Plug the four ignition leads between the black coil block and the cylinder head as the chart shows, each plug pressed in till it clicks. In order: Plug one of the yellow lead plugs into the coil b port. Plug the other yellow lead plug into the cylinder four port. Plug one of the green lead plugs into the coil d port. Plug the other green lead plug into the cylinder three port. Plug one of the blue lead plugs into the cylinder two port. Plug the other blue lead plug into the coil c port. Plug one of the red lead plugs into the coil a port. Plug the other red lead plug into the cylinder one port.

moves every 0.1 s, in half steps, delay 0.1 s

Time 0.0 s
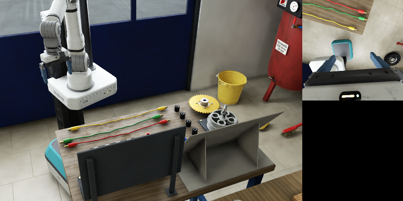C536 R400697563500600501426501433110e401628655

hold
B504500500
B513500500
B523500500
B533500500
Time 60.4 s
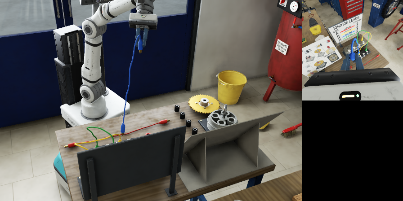C536 R493646547489566426401499514015e434661627

R502568584503520499500
R503588559502516501500
R502602522500512500500
R505606487501508498500
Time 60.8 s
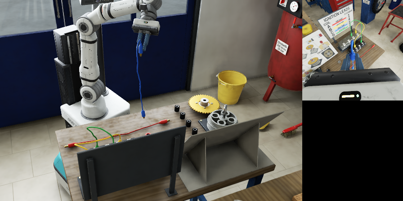C536 R493662563479566428404500527015e426660633

R505602459503506499500
R505594442502504501500
R508584430500504500500
R509578422500506500500
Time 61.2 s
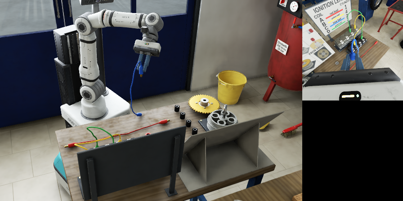C536 R494683553476567430405499532015e424660633

R509572416500506500500
R506566410500506500500
R505558408498506499500
R507554404498506499500
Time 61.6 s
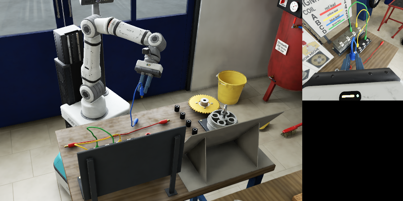C536 R495698535473567431407500537015e432661628

R508550400500506500500
R507546398500506500500
R506542395497506501500
R504538394497506501500
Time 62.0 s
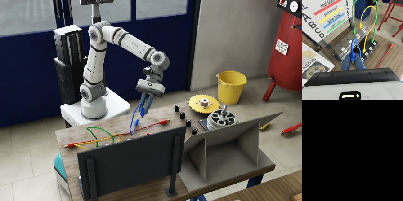C536 R496709514469568433409500542015e443664616

R502536394498508499500
R498534392498508499500
R491534394499506502500
R485534398499506502500
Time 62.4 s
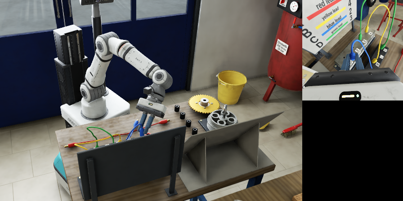C536 R496717491465567435412500547015e454671600

R471534418498506499500
R459534444498506499500
R460522476
R473514498
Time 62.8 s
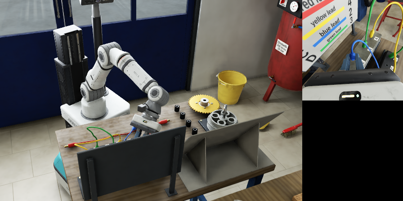C536 R489725476462567436414500551015e457678588

R487504506
R495500502
hold
hold
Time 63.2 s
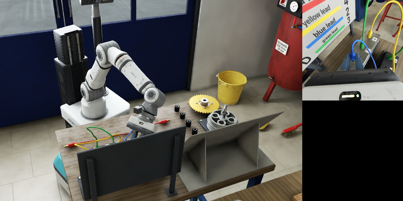C536 R486726476462567436414500551015e455676589

R502502501
R503506499
R503510499
R500512500
R500516500
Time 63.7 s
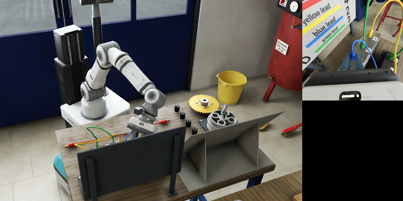C536 R487727476462567436414500551015e455677588

R500518500501500498500
R500518500
R500520500
R500526500
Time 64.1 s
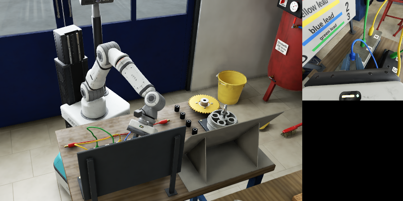C536 R487730476462567436414500551015e455677588

R498526499503500499500
R499526497504500500500
R499528497
R499524497507502498500
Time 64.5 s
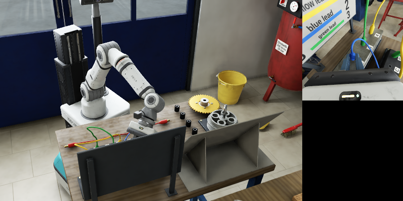C536 R487732476463567435414501551015e456677588

R499522497508500497500
R499522497510500495500
R499522497513500494500
R497522497515500493500
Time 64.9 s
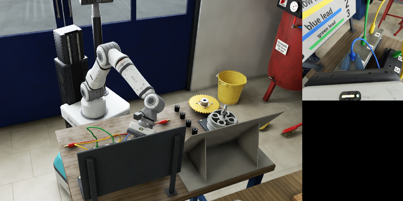C536 R487733476463568437414501551015e456678587

R497520497514500492500
R499514497505500498500
R500506500499500504500
R500500500497502503500
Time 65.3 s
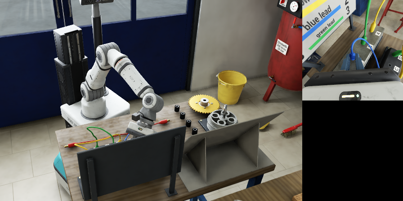C536 R487733476465572440414501551015e455678587

R500496500
R498496499500500500500
hold
hold
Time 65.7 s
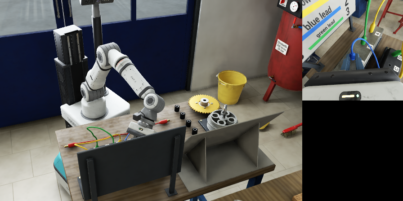C536 R487733476464570439414500551015e455678587

R500496500497500501516
hold
hold
R498496499500500500500
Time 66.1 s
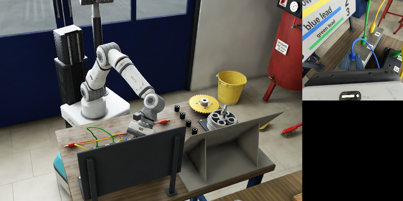C536 R487733476463570439414500551017e456678587

hold
R500500500
R505498508
R514492520
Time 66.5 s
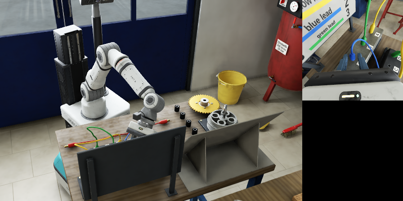C536 R487733476463570439414500551031e455678587

R522484536503498497500
R535478550511498494500
R539476560519496490500
R540476563524494488500
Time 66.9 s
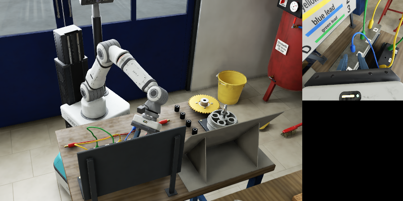C536 R491730483466573441414500550031e456676591

R532478568529492485500
R524486571532492484500
R514492574532492484500
R505500577532492484500
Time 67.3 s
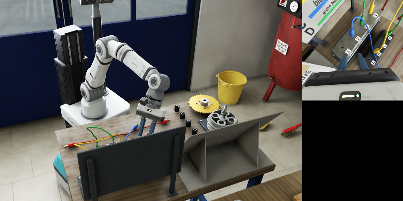C536 R499725499478588457411500545031e454673596

R496506578532492484500
R490512577534492485500
R484518575533492487500
R481524572533492487500
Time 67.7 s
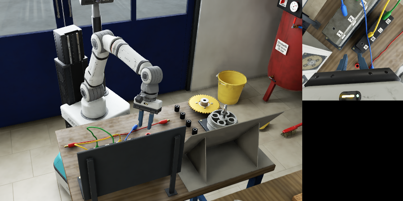C536 R498727516490597478408500539031e448669602

R475530570533492487500
R475536565532492489500
R475542561534492489500
R472548556534492489500
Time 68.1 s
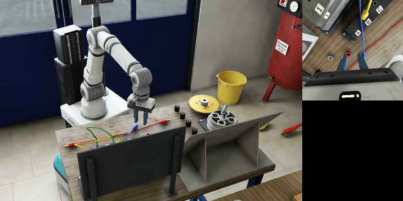C536 R494734531500600501406500534031e442666606

R471552547534492489500
R478550536533490491500
R483542523529492492500
R488530515524494494500
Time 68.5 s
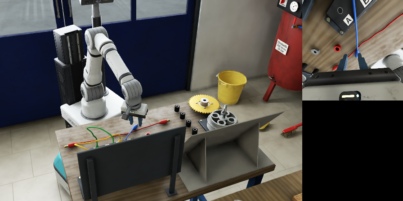C536 R489744540507597525404500527031e440666605

R493516508517496496500
hold
hold
R499498502
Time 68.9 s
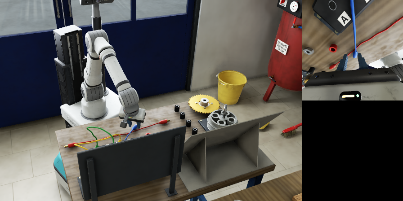C536 R487747541509593535403500525031e440667600

hold
R500502511504504500500
R500502528511510498500
R499510536517514496500
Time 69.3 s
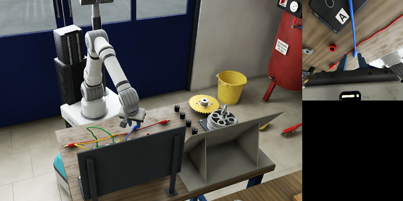C536 R487747543510593537404500527031e440667601

R496524537517514494500
R498532527515512495500
R499532513
R500528504
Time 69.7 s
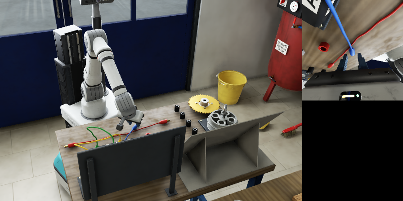C536 R487752550517587545407499536031e439667601

R499518502
R500508500
hold
hold
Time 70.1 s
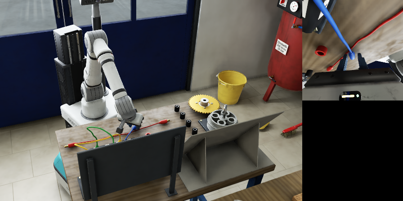C536 R487756550517587545407499536031e440667600

R498500499500500500469
hold
R500500500
hold
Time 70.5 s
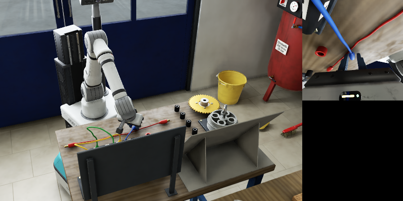C536 R487756550517587546407499536021e440667600

hold
hold
R500496500498500499500
R498478499494496498500
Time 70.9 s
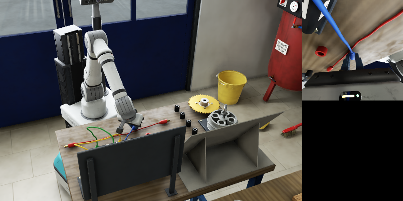C536 R487756550517587545407499536015e440667600

R495456496488492498500
R492440486478486496500
R486438480472480494500
R480446473471478493500
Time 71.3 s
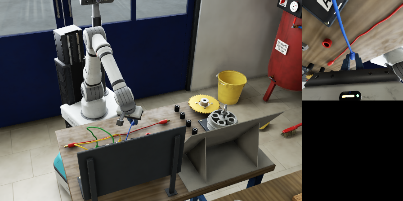C536 R486746548516592536404506528015e437665605

R477456470468478494500
R474466468468478494500
R469472469468476494500
R465478467468476494500
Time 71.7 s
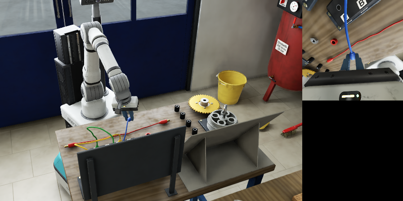C536 R481738541517597517402515509015e433663613

R461480468468478494500
R456480468468478494500
R455484466469478492500
R455486466469478492500
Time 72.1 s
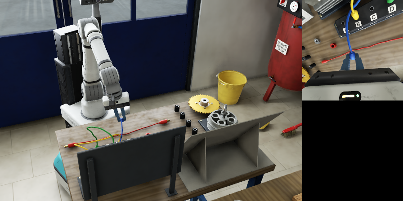C536 R472733534520598497403520488015e428661621

R454490463468478494500
R457492462468478494500
R461494462468478494500
R466496459468478494500
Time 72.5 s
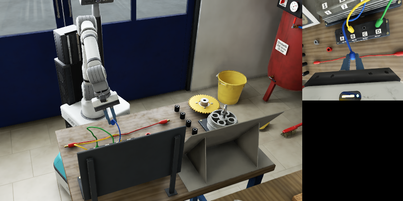C536 R463732526528594478408520467015e425660627

R472498457468478494500
R482500452468480494500
R489502451468480494500
R496506449468478494500
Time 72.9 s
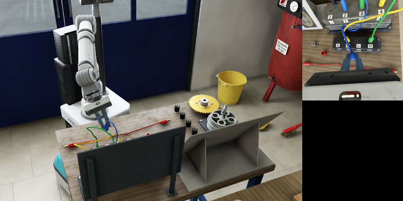C536 R458732517537585462415514449015e424660629

R503510448469478492500
R512512447469478492500
R518516447470480495500
R518514458478484496500
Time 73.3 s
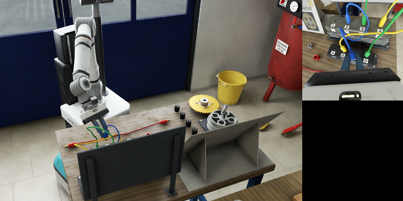C536 R459734505548573451426505433015e424661623

R514510473486490497500
R506504490
R503502499
hold
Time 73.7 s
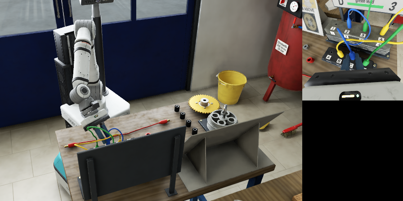C536 R461736500553567448430500429015e424661617

hold
R503506499
R505512498
R505514498
R503514499
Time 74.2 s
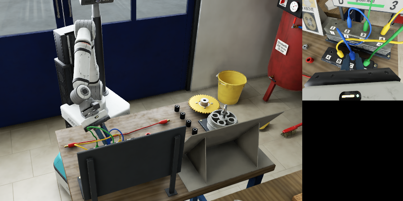C536 R462737500553567448430500429015e424662616

R500516500
R500518500
R500518500502500501500
R503522499
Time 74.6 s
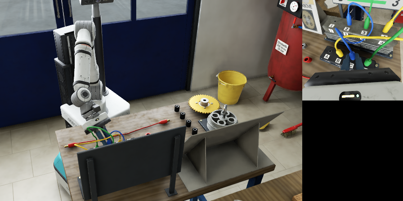C536 R462740500553567448430500429015e424662615

R503526499
R503524499
R503528497
R503528497
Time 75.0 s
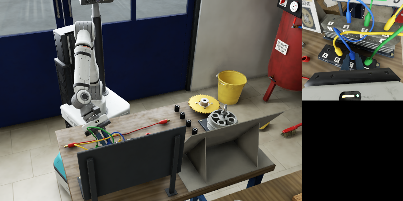C536 R462743500553567448430500429015e425662613

R503524497505500504500
R503524497508500507500
R503524497509500510500
R504524495511500511500
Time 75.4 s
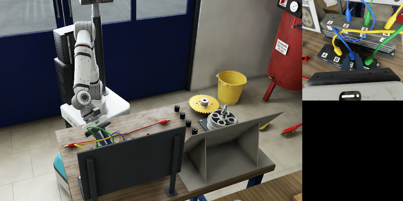C536 R462744500553567448430500429015e425662613

R504524495513500511500
R504522495511500511500
R505516498505500504500
R503508497499500497500
